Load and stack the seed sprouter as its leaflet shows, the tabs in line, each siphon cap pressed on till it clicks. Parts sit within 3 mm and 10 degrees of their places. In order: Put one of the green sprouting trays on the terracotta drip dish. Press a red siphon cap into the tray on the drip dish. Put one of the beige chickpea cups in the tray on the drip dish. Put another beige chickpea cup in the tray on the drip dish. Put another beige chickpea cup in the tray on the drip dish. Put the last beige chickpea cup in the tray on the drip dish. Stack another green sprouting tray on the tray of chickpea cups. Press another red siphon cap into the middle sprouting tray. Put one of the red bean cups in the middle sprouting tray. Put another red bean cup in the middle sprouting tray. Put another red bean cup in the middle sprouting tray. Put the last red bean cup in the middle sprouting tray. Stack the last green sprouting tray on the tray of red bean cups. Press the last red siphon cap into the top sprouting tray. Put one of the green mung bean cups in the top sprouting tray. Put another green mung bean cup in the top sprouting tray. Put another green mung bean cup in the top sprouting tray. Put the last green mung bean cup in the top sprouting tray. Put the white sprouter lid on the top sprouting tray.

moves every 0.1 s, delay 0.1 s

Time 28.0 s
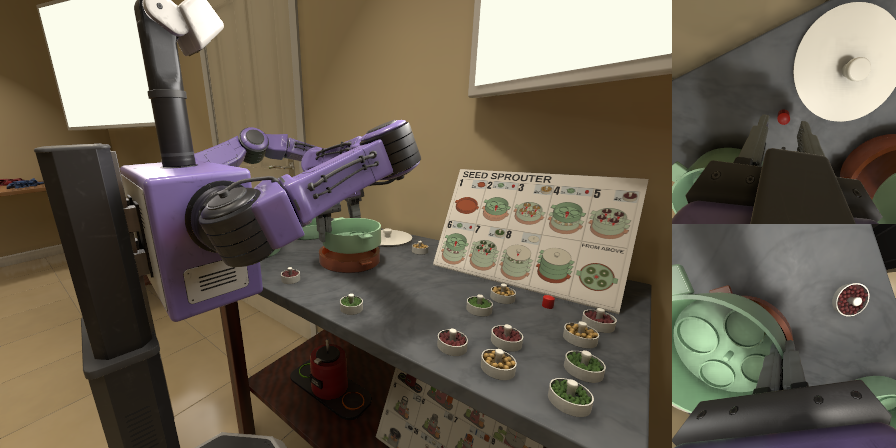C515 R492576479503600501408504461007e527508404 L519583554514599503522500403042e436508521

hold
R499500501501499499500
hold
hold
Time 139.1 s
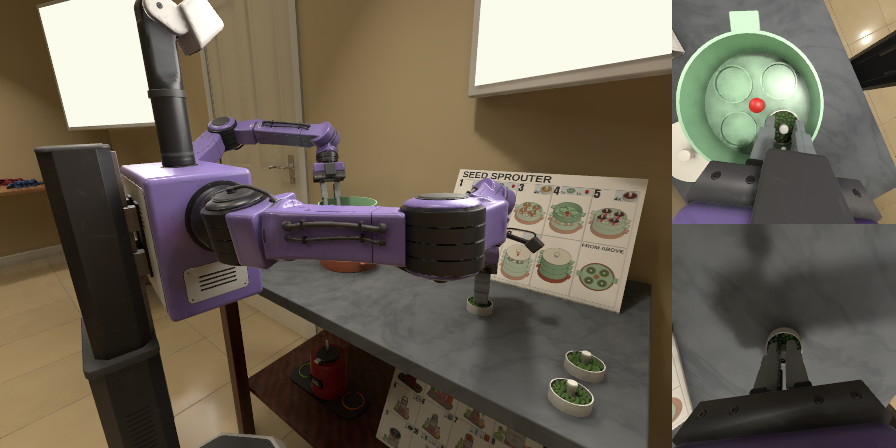C515 R579590412500600500460500409011e532528342 L498555493506593463402500483026e413498530

R497487504 L500485500
R491475512 L496475509503500500500e495492497
R483465523 L489467523507500501500e489488497
R475458534e505487517 L481470541512500502500e482488498
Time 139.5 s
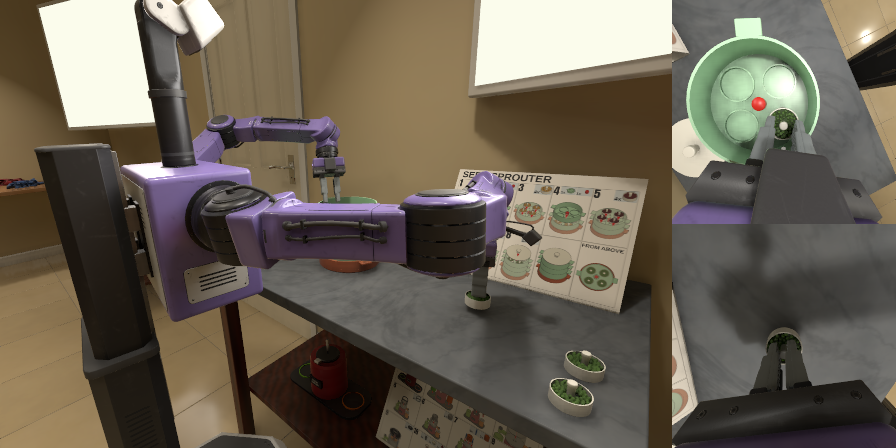C515 R577586414500600500460500409011e532527343 L498550494506593464402500483026e412497529

R469456542 L475480556516500503500
R466457546 L471494566519500504500
R465458548 L469506570520500504500
R464459549 L471517565519500504527
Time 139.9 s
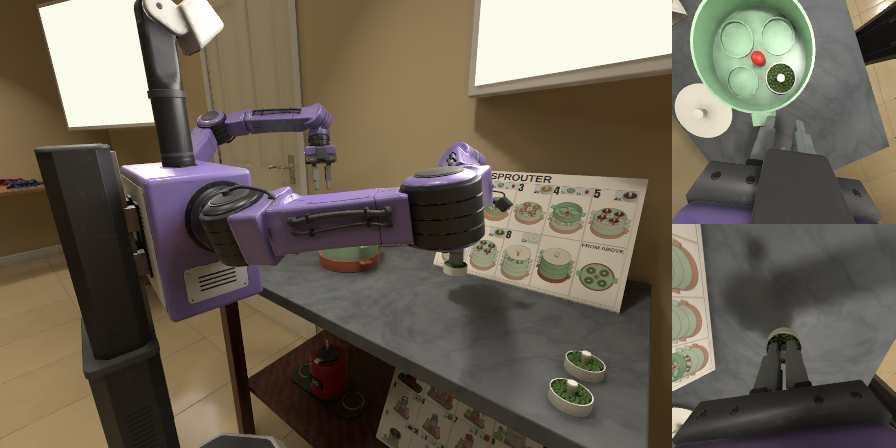C515 R567571428501600500460500409011e534522349 L490544512504598481402500482026e406493529

R464460549e503477538 L476528553516500503500e481511510
R463461549e501476540 L482533537512500503500
R464462550e499477543 L490532522
R463463550 L495524510
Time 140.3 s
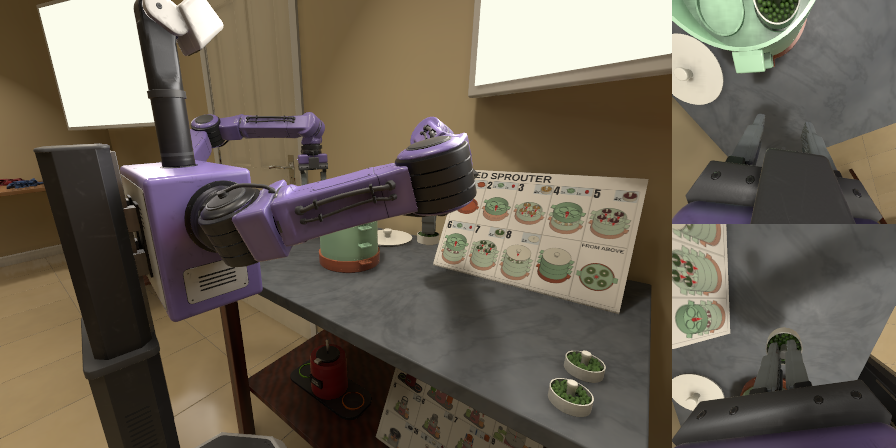C515 R556558444501600499460500409011e536514361 L483552529500600498402500482053e399495532

R463463550 L498514504
R463463550 L499506501501500500500
R462464551e484474549
R462465551e481478550
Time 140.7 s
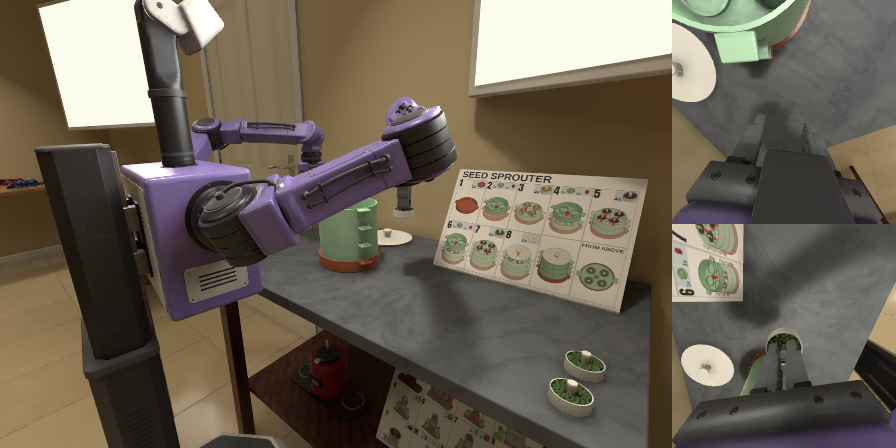C515 R544546460500600499460499409011e533505376 L482557531500600500402500483053e398498533

R461467552e478481551
R461470553
R460473554
R459479555
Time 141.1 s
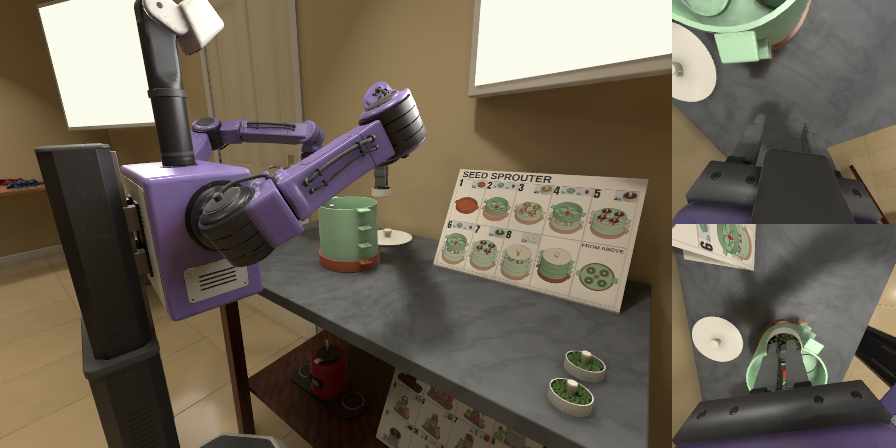C515 R532536478500600499459499409011e527498394 L482557531500600500402500483053e398498533

R458488556e462498557
R462502552
R469519542
R479529529
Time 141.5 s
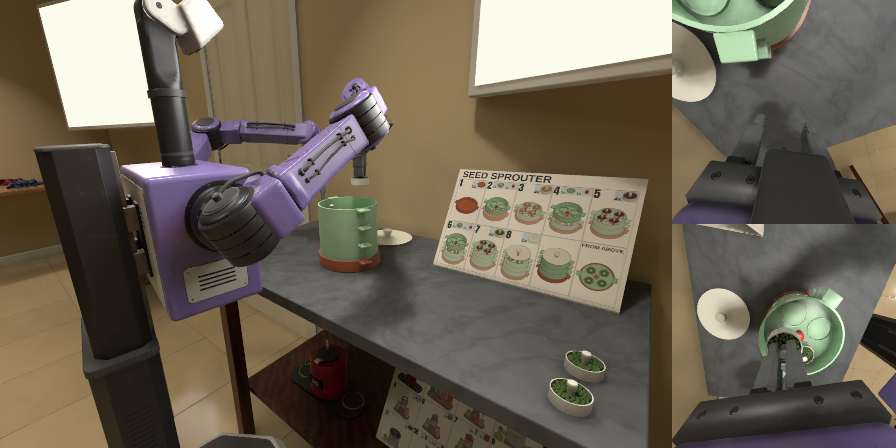C515 R518532496500600499460499409011e514495413 L482557531500600500402500483053e398498533

R489530516
R496523507
hold
hold
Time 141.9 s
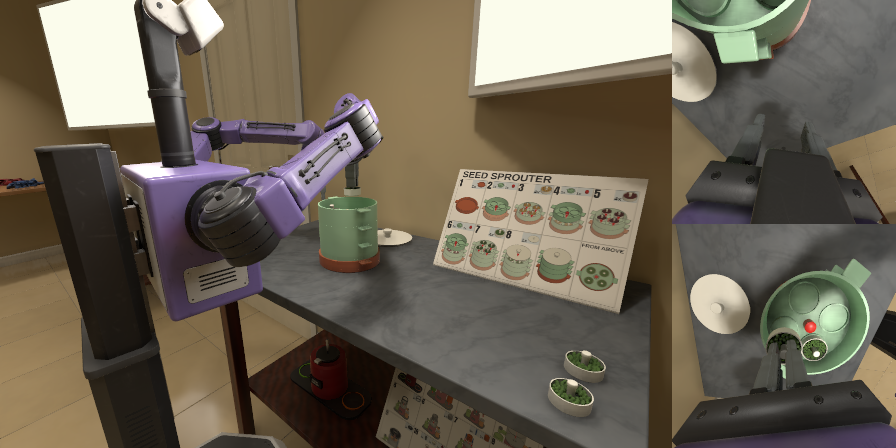C515 R514541501500600500460500409011e511499419 L482557531500600500402500483053e398498533

hold
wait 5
R501500499
hold
hold
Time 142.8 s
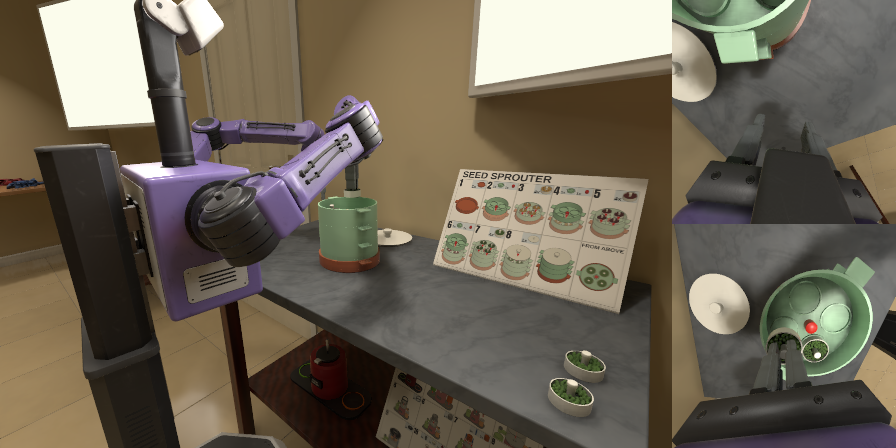C515 R514542501500600500460500409011e512500419 L482557531500600500402500483053e398498533

R500500500
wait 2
R500507500
R500514499
R500523499
